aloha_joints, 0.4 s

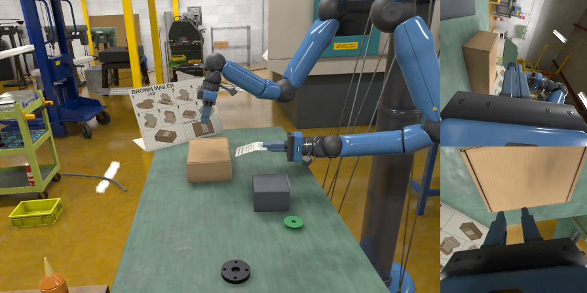R joints -13 28 95 -3 -109 12, 613 -111 193, 24 0 -97, 1 100 0, 30. L joints -31 -34 111 -123 -23 35, 411 102 149, 98 -20 0, 0 0 100, 0. Torso joints 762. Base. Camera 651 1198 616, -7 -92 -38, -100 9 -4
[-0.544, -0.596, 1.944, -2.142, -0.407, 0.608, 0.00, -0.222, 0.482, 1.659, -0.060, -1.902, 0.210, 0.32, 0.762, 0.000, 0.000, 0.000]

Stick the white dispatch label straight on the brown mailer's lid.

[-0.531, -0.606, 1.948, -2.179, -0.401, 0.647, 0.00, -0.232, 0.479, 1.669, -0.066, -1.910, 0.216, 0.32, 0.762, 0.033, -0.049, -0.036]
